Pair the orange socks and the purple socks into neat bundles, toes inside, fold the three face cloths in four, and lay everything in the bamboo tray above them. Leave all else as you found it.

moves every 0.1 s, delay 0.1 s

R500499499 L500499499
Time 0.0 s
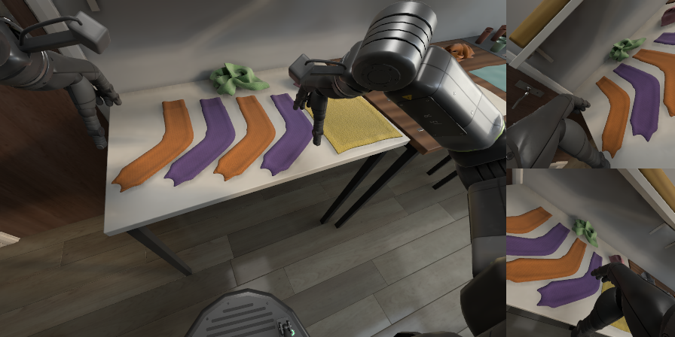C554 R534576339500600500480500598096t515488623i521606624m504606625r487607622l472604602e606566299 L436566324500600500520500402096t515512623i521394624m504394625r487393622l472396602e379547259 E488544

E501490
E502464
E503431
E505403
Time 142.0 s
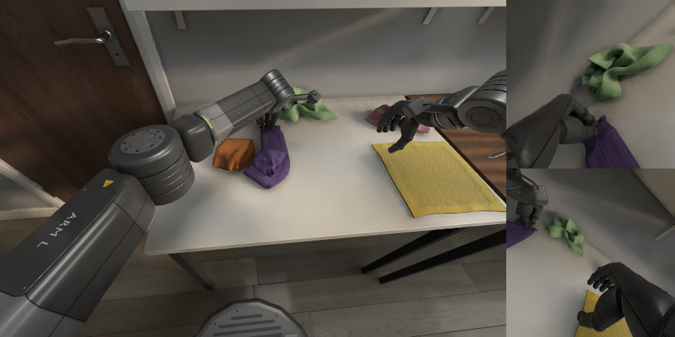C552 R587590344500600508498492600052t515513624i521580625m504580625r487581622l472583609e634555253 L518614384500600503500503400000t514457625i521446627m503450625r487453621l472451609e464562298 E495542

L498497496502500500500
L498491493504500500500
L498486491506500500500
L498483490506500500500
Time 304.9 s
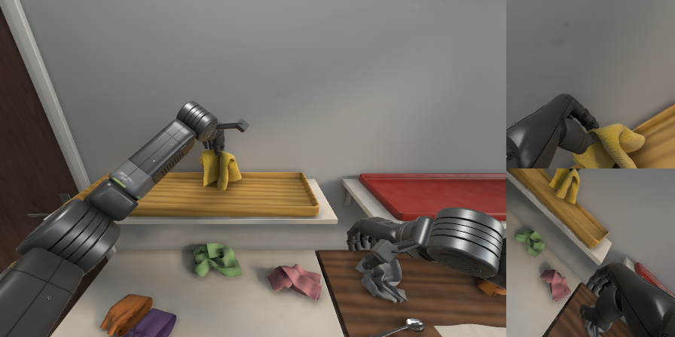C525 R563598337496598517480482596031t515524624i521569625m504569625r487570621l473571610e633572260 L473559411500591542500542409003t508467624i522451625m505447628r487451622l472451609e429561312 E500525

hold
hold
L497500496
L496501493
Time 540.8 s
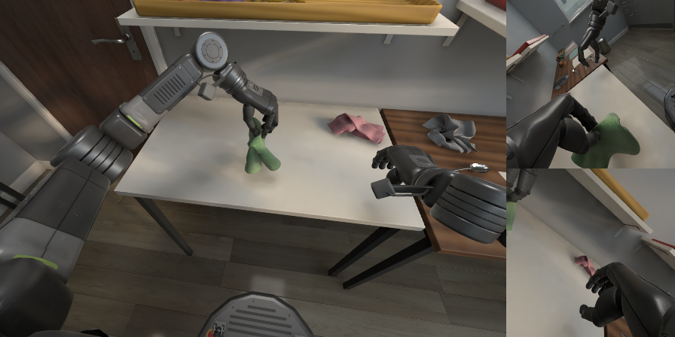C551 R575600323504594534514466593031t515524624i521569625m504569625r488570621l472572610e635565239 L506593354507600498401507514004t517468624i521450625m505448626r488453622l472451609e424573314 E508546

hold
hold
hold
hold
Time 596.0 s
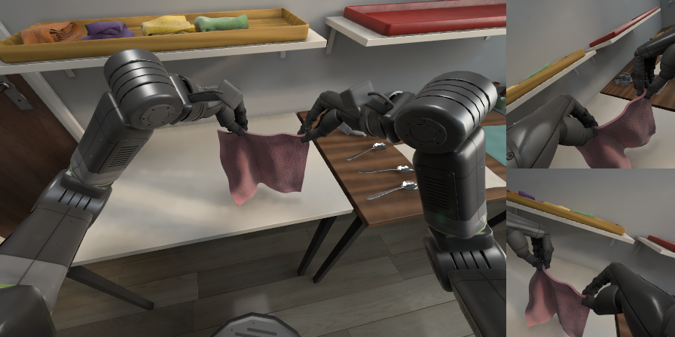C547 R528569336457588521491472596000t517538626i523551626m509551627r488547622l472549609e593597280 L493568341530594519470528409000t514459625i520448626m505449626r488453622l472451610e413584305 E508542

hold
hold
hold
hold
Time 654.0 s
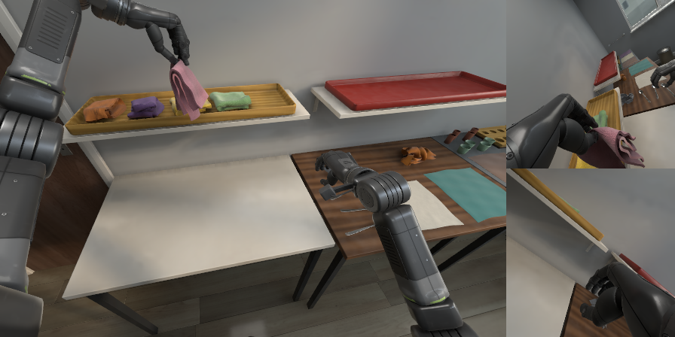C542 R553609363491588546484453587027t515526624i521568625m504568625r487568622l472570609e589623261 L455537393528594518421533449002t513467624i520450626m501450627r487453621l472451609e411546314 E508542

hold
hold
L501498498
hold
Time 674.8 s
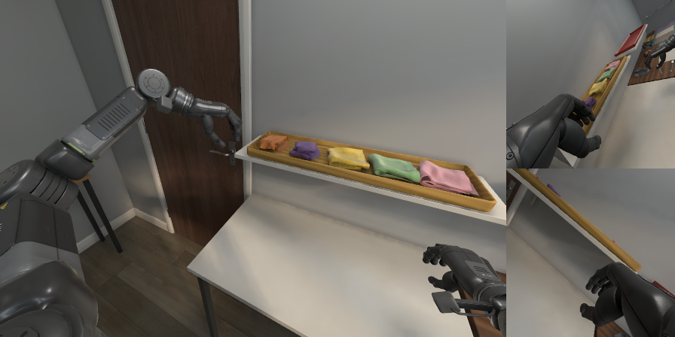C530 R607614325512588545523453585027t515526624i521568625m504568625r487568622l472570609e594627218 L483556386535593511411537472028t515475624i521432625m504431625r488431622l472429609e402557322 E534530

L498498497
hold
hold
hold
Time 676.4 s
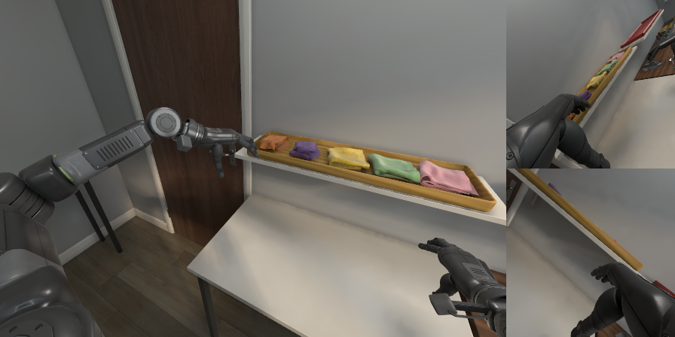C530 R607615325512588545523453585096t515488623i521606624m504606625r487607622l472603603e594628217 L491574379536592517417540460096t515512623i521395624m504394625r487394622l472396602e395559315 E534530

R501502499 L511522489500495499500
R501502499 L511522489501494499500
R501502499 L510521490501494499500
R500501499 L510522490501495499500
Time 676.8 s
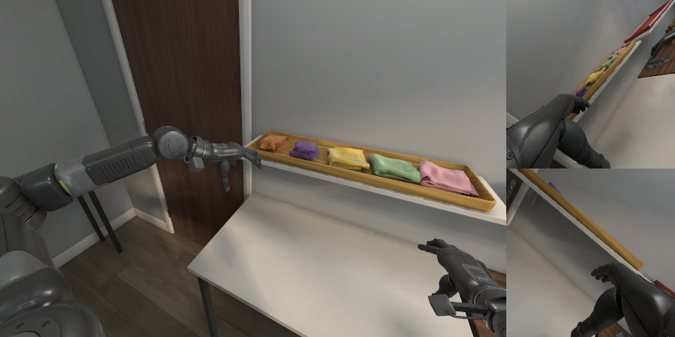C530 R607617325512588545523453585096t515488623i521606624m504606625r487607622l472604602e593628217 L495583375535591521421541454096t515512623i521395624m504394625r487393622l472396602e393560313 E534530

R500501499 L510520490501495500500
R500502499 L510521490500495500500
L510519490500495499500
R501502499 L509519490501495499500
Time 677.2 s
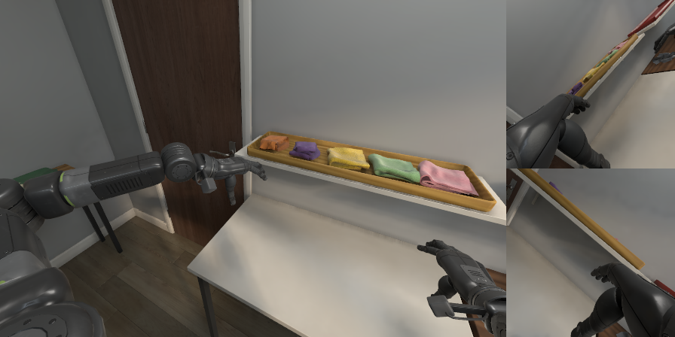C530 R606617325512588545523453585096t515488623i521606624m504606625r487607622l472604602e593628217 L498592372535591523425542449096t515512623i521395624m504394625r487393622l472396602e393560313 E534530

L509518491501496499500
R501501499 L509517491501496499500
R500501499 L508516492500496499500
L507515492500496500500
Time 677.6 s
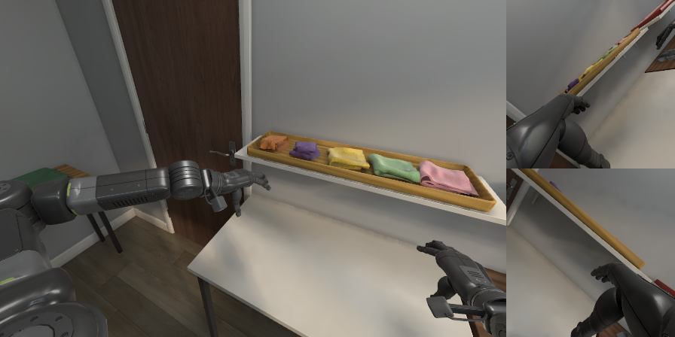C530 R607618325512588545523453585096t515488623i521606624m504606625r487607622l472604602e593628216 L501599369535590526428543445096t515512623i521395624m504394625r487393622l472396602e394562315 E534530

R500501499 L506513494500497500500
L506511494501497500500
hold
L502502498
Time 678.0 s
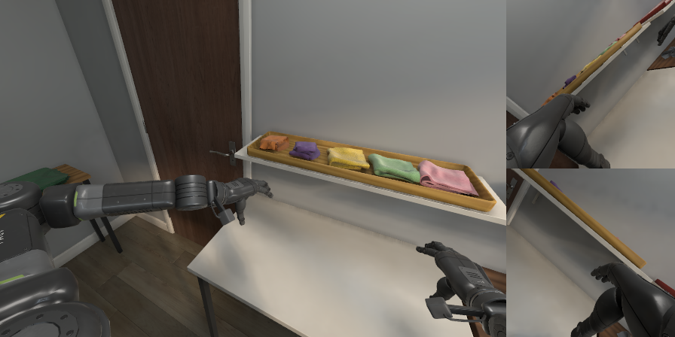C530 R606619325512588545523453585096t515488623i521606624m504606625r487607622l472604602e593629216 L503604367534590528431544443096t515512623i521395624m504394625r487393622l472396602e396563316 E534530

hold
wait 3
R501500498
R502500498
R502499498
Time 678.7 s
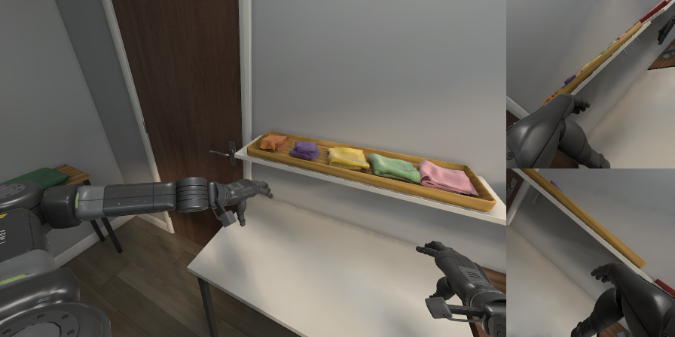C530 R606619325512588545523453585096t515488623i521606624m504606625r487607622l472604602e593629216 L503604367533590528431544443096t515512623i521395624m504394625r487393622l472396602e396563316 E534530

hold
hold
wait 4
E499500
E484503
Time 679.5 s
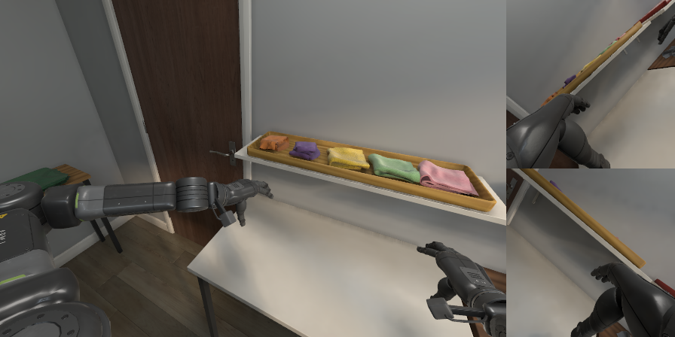C530 R607619325512588545523453585096t515488623i521606624m504606625r487607622l472604602e593629216 L503604367533590528431544443096t515512623i521395624m504394625r487393622l472396602e395563316 E534530

E457507
E428512
E414514
E422513
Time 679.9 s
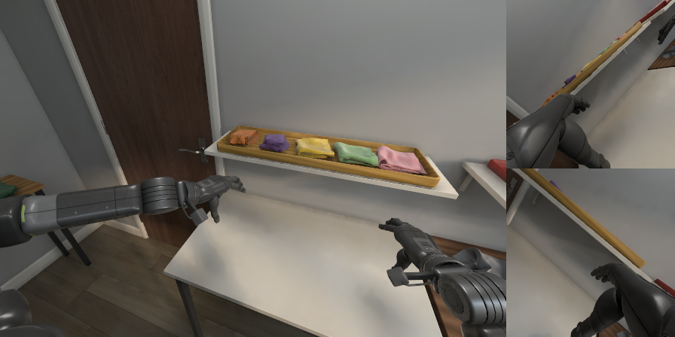C532 R580618348501588547502453588096t515488623i521606624m504606625r487607622l472604602e593628238 L470603364526590535446544428096t515512623i521395624m504394625r487393622l472396602e377562289 E520532

E449509
hold
hold
hold
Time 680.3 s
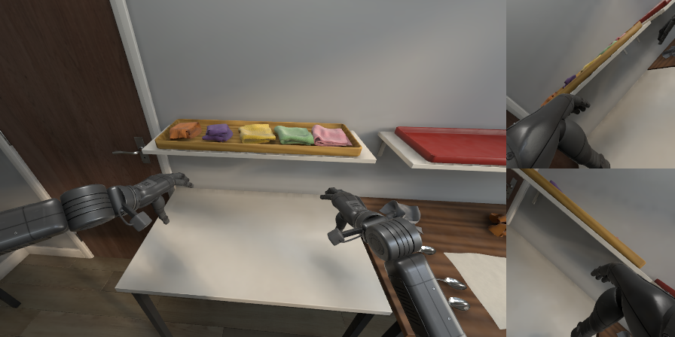C534 R558617360493588546487453587096t515488623i521606624m504606625r487607622l472604602e590627254 L446602357519590539460544420096t515512623i521395624m504394625r487393622l472396602e369561266 E510534

hold
hold
hold
hold
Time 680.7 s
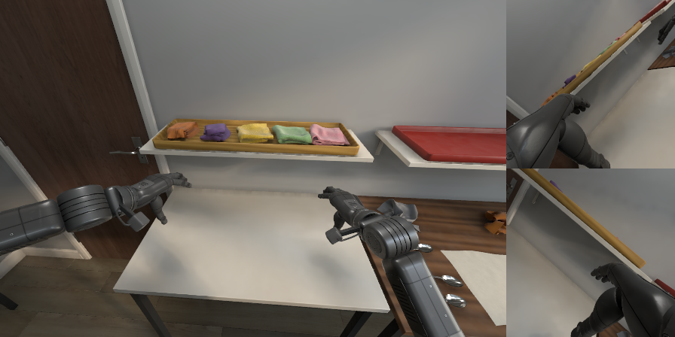C534 R558617360493588546487453587096t515488623i521606624m504606625r487607622l472604602e590627255 L446602357519590539460544419096t515512623i521395624m504394625r487393622l472396602e369561266 E510534

hold
hold
hold
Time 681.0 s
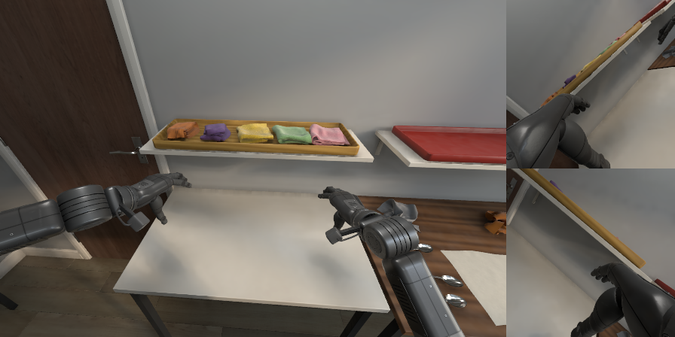C534 R558617360493588546487453587096t515488623i521606624m504606625r487607622l472604602e590627255 L446602357519590539460544419096t515512623i521395624m504394625r487393622l472396602e369561266 E510534

hold
hold
hold
hold
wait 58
done
